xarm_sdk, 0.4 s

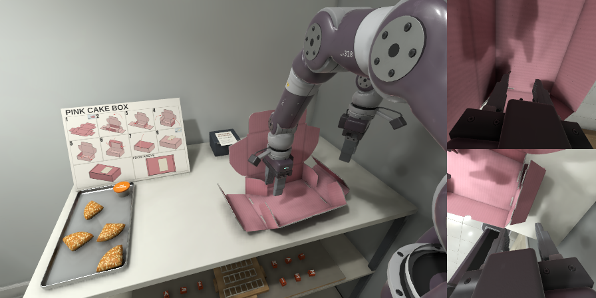R 479 -88 1048, 0 0 -100, 57 -82 0, 50. L 519 127 935, 0 0 -100, -100 -5 0, 46. Base. Camera 33 424 1418, 82 -22 -53, -26 -96 -1
right.set_servo_cartesian([479.3, -87.6, 1048.0, 180.0, 0.1, 34.9])
right.set_gripper_position(456)
left.set_servo_cartesian([518.5, 126.9, 934.8, -179.7, -0.1, -87.4])
left.set_gripper_position(417)
base.move(0.0, 0.0, 0.0)

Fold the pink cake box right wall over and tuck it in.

right.set_servo_cartesian([479.7, -87.8, 1047.8, 180.0, 0.1, 34.9])
left.set_servo_cartesian([516.7, 127.0, 941.7, -180.0, -0.1, -87.3])
base.move(0.1, -0.1, 0.0)
